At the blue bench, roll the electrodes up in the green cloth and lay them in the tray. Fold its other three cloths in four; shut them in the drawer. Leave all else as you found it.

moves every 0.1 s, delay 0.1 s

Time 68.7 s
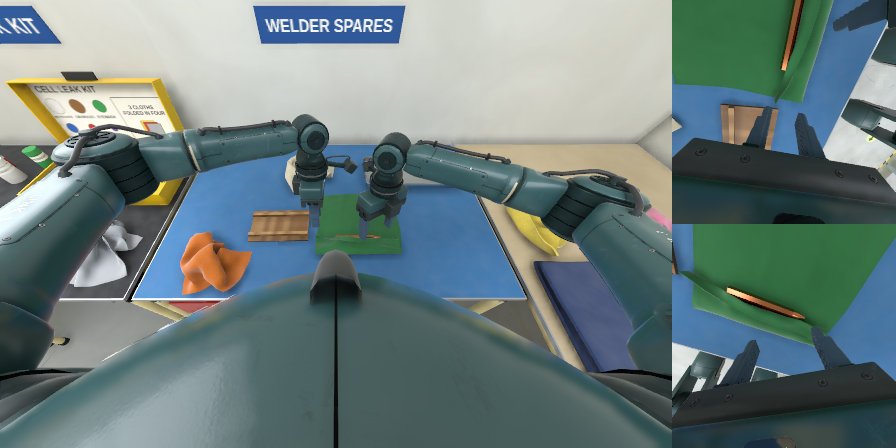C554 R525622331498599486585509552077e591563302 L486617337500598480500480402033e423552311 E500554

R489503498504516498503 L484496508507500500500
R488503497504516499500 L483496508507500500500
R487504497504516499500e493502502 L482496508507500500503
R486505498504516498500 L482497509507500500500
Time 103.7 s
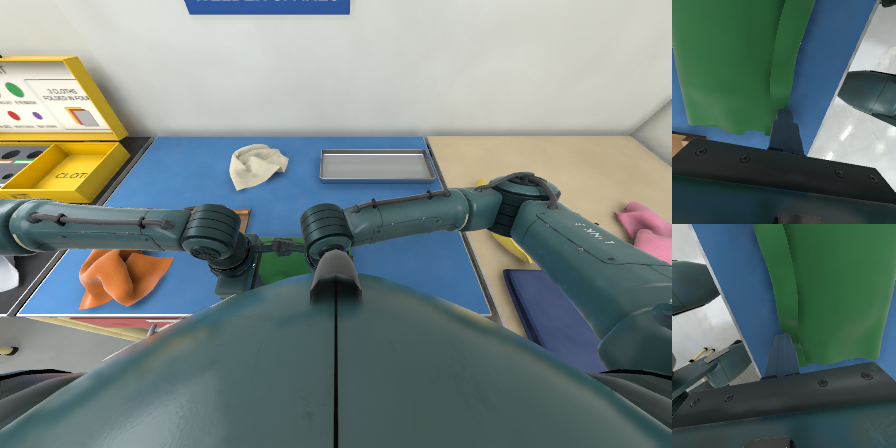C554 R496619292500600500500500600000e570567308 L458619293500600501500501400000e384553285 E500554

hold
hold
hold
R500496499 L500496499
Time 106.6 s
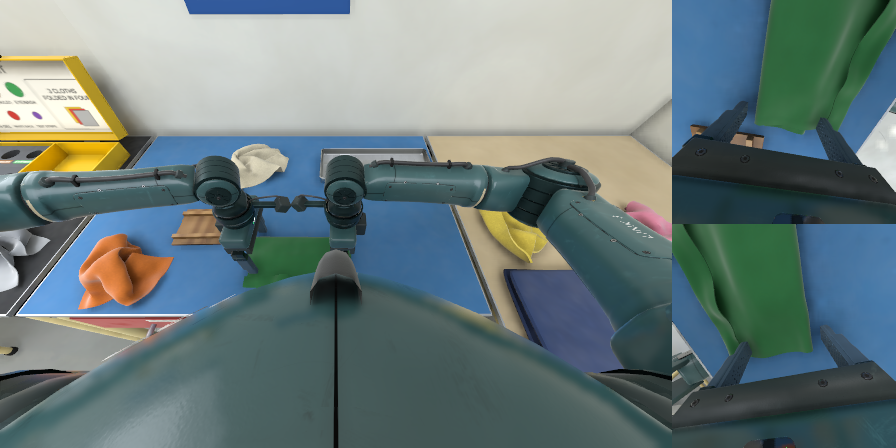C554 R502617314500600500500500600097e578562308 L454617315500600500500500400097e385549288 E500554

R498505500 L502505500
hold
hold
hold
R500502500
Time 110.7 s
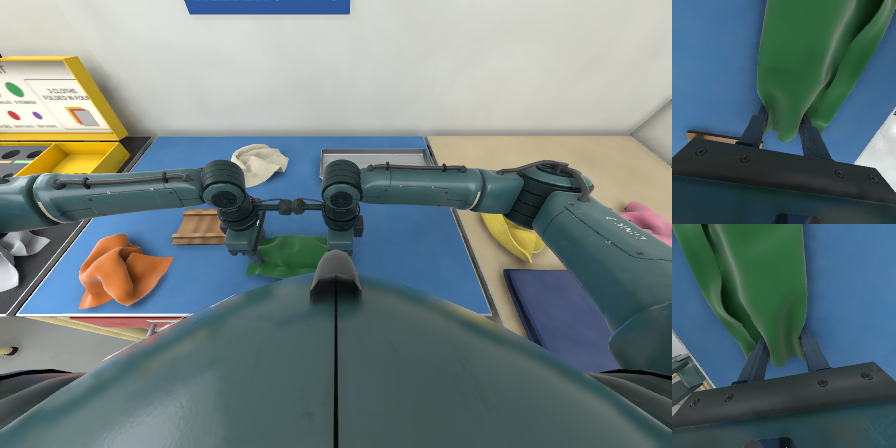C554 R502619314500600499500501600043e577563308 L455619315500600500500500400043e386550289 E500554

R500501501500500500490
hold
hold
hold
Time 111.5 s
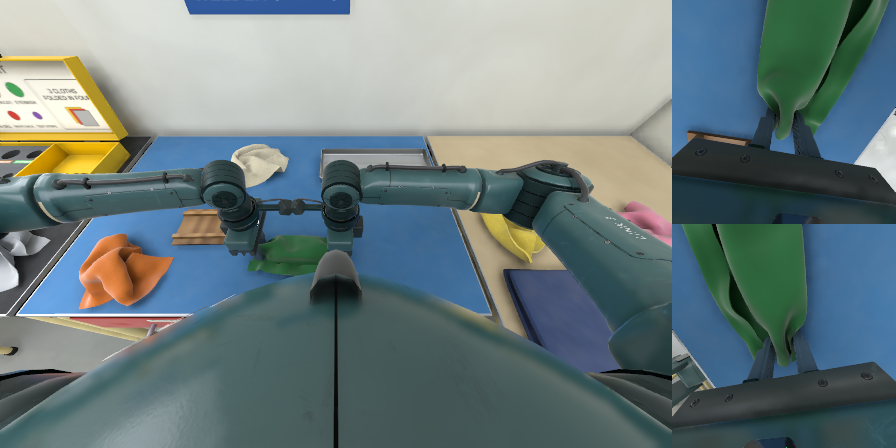C554 R501619314500600500500500600024e577563308 L455619315500600500500500400024e386550289 E500554

R500501501500500500490 L500501500500499500490
R500501501500500500490 L500501500500500500490
hold
R500501501500500500503
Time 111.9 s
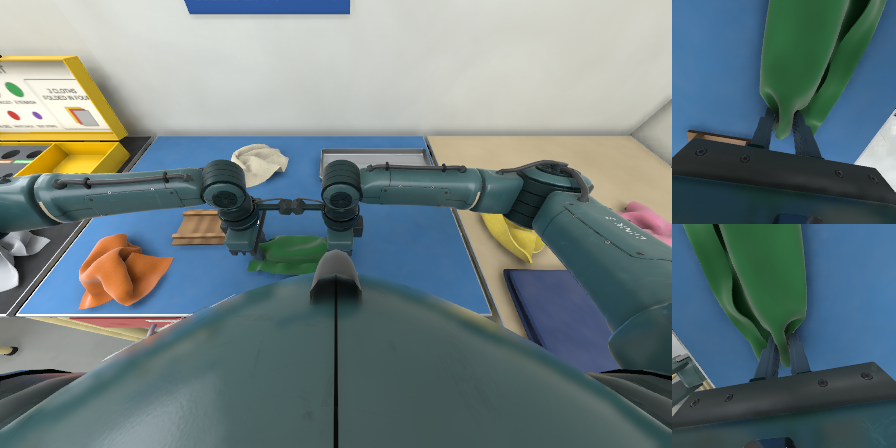C554 R501619314500600500500500600015e577563308 L455619315499600500500500400027e386550289 E500554

hold
hold
hold
hold
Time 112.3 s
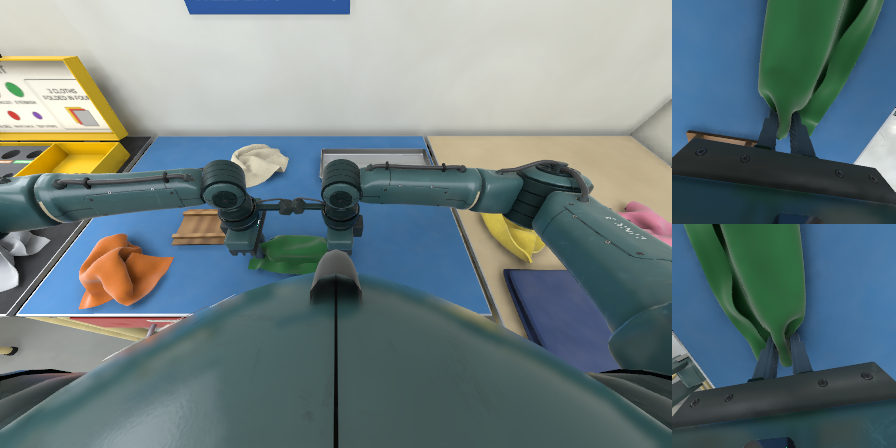C554 R501619315500600499500501600018e577563308 L455619315500600500500500400017e386550289 E500554

R500501499500500500491 L500501501501500499492
hold
L500501500500500500500
R500501501
R500501501501500499495 L500501501500500500495
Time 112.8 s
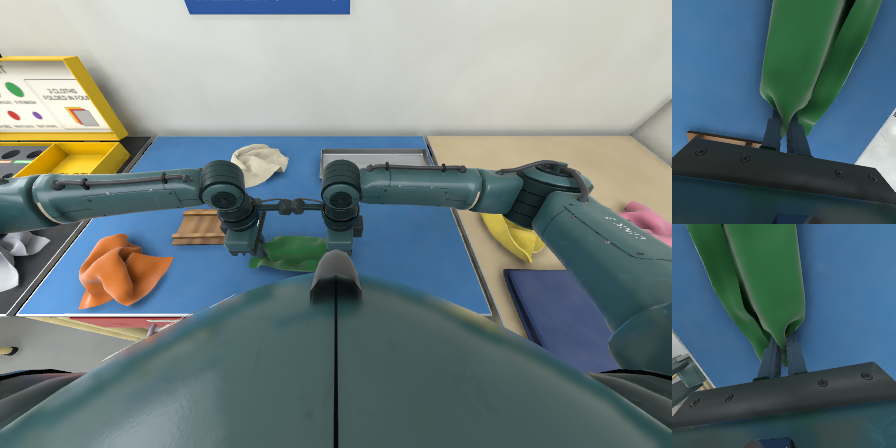C554 R501619314499600499500501600010e577563308 L455619315500600500500500400009e386550289 E500554

R500501501501500499495 L500501501500500500495
R500502500500500500500 L499501501
hold
hold
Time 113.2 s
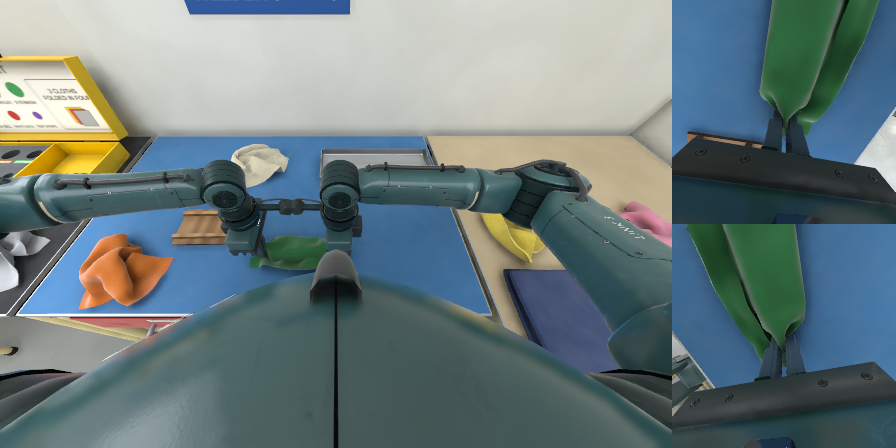C554 R501619314500600500500500600007e576563308 L456619315500600500500500400007e386551289 E500554

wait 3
R500499500 L499498501
R500495500 L500495501
R499491500 L500490501
R499487500 L501487501
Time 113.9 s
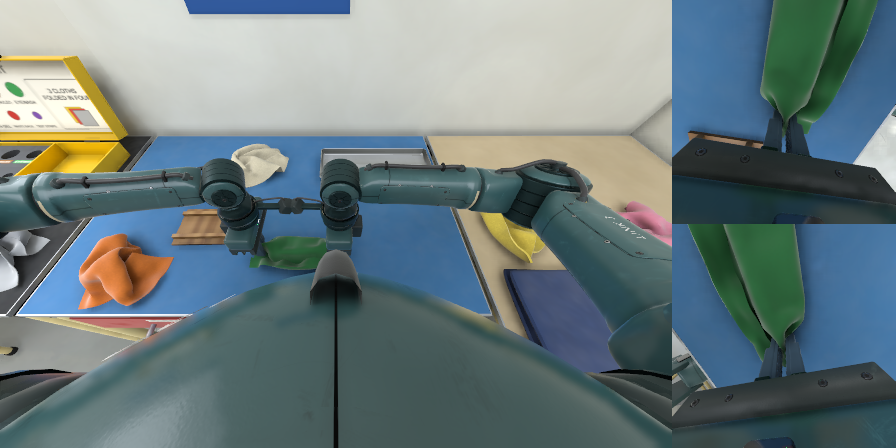C554 R501618314500600500500500600007e576562308 L456618315500600500500500400007e386550289 E500554

R500485501 L501486501
R500485501 L502486500
R500486501 L502485501
R500486501 L502485501
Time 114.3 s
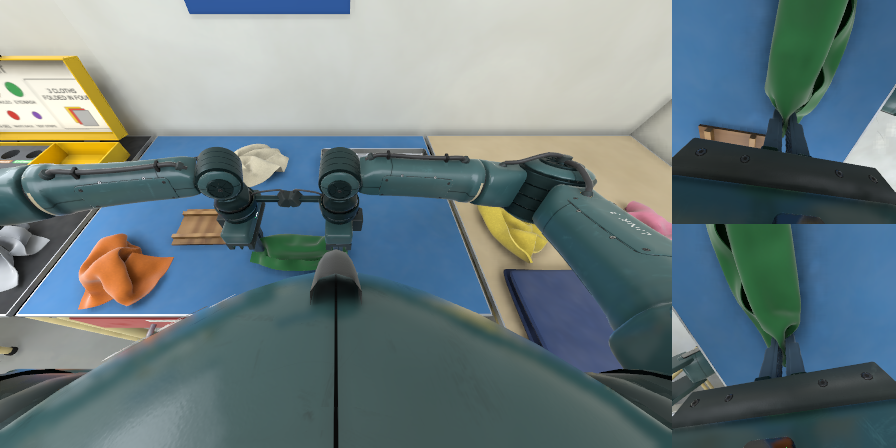C554 R501612314500600500500500600007e576560309 L456613315500600500500500400007e386548289 E500554

R500484502 L501484502
R500485501 L501485502
R500487502 L501486502
R501489502 L501489501
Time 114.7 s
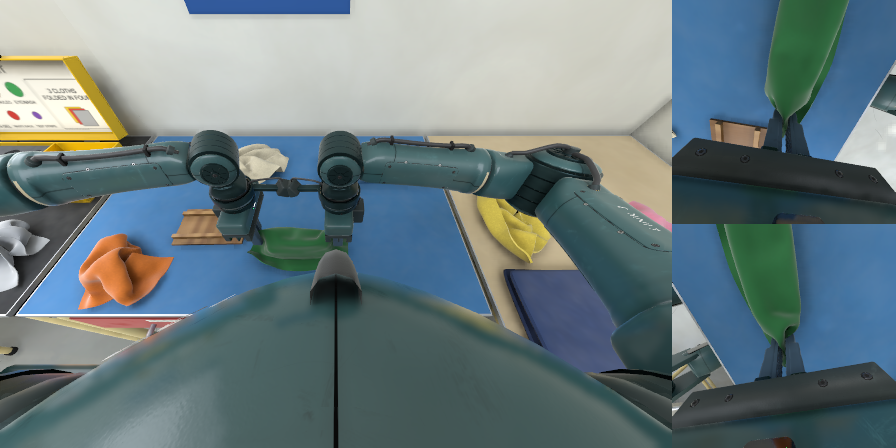C554 R501606315500600500500500600007e576557310 L457606316500600500500500400007e387545290 E500554

R501491502 L500492501
R500494501 L500494501
R500497501 L500496501
hold
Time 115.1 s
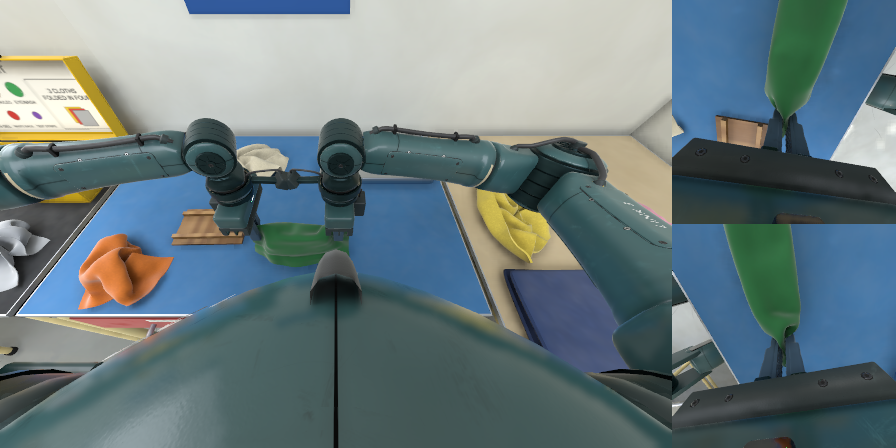C554 R501603316500600500500500600007e576556310 L457603316500600500500500400007e387544290 E500554

hold
hold
hold
hold
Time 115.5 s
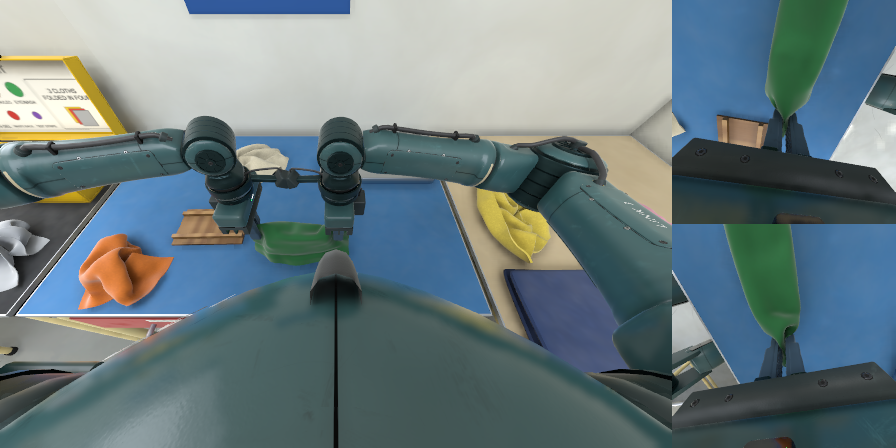C554 R501603316500600500500500600007e576555310 L457602316500600500500500400007e387544290 E500554

hold
hold
R504497505 L504497505501500500500
R509494511501500500500 L509494511501500499500e507495508
R514491518502500501500 L514491518502500498500
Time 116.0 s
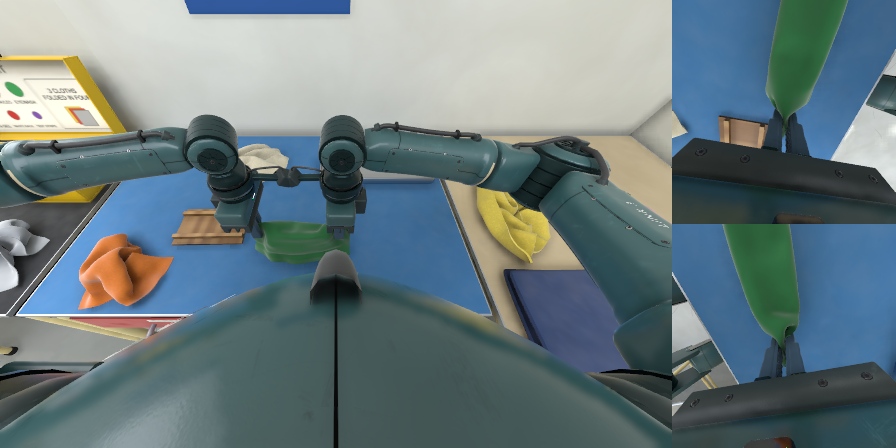C554 R502602317500600500500500600007e577555310 L458602318500600501500501400007e388544291 E500554

R518489523503500501500 L517489523502500498500
R519489525 L519488525502500498500
R519490525502500501500 L519489525503500497500
R519491525503501501500 L519491525503500497500
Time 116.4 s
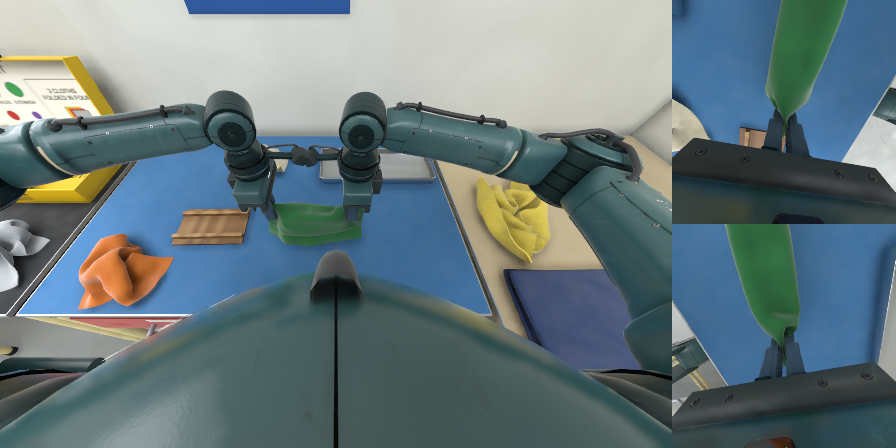C554 R509598327499600503500497600007e582552309 L466598327503600503500503400007e393542297 E500554

R520492526503501500500 L519492526503500497500
R519494526503500500500e511491497 L519493526503500497500
R519495527503500501500 L519495526504499497500
R520495527504500501500 L520496527504499497500
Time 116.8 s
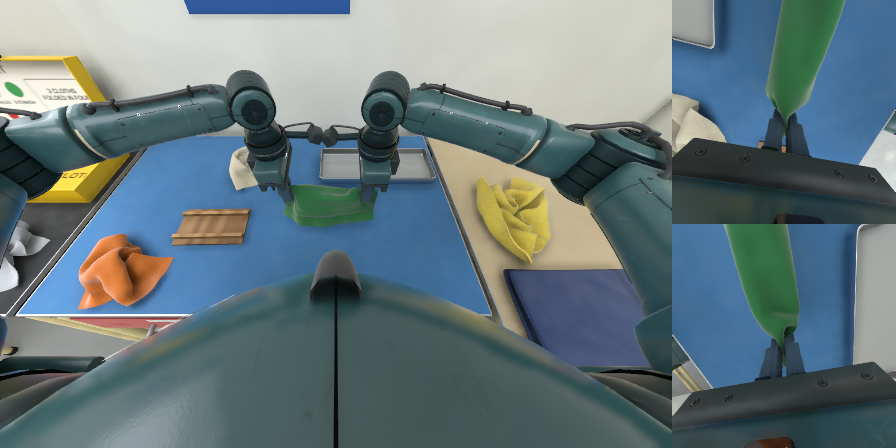C554 R517595338498600507500493600007e588549308 L474595339507599507501507400007e401542302 E500554

R521496526505500501500 L520496527504499496500
R521497526505500501500 L520496527505500496500
R521497527505500501500 L520496527505500496500
R520497527504500501500 L520497527505499496500e518499508
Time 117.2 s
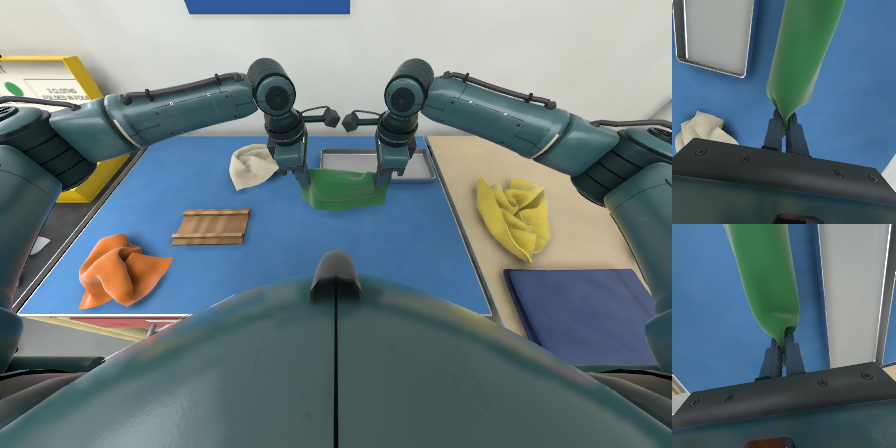C554 R526594350496599513500487599007e593548306 L482594350512598513502513401007e409543307 E500554

R521497527504501501500 L520497527505499496500e519498508
R520497527505501501500 L520497527505499496500e519500507
R520497527505500501500 L519497528505499496500e520500507
R518497528505500501500 L518497528505499496500
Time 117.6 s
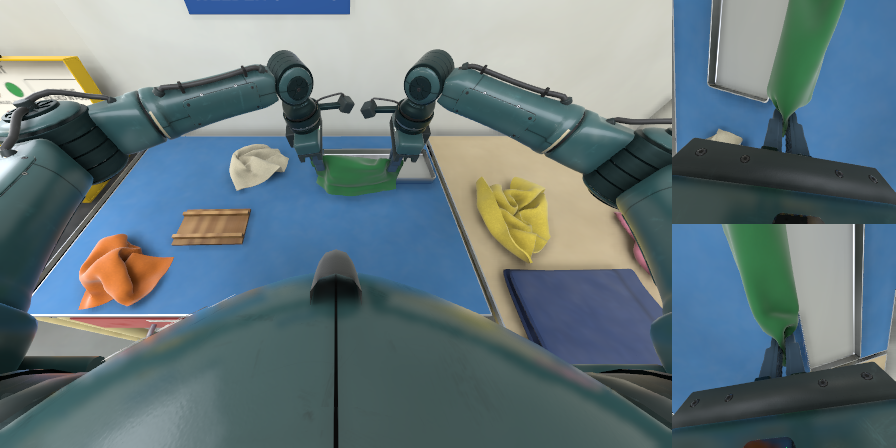C554 R536593363495598519501481598007e596547304 L492593364518596520504519402007e420542311 E500554

R517498528505500501500 L516497529505499496500
R515498528505500501500 L514498529505499496500
R514499529505501501500 L513499530505499496500
R513499532505501501500 L512499532505499496500
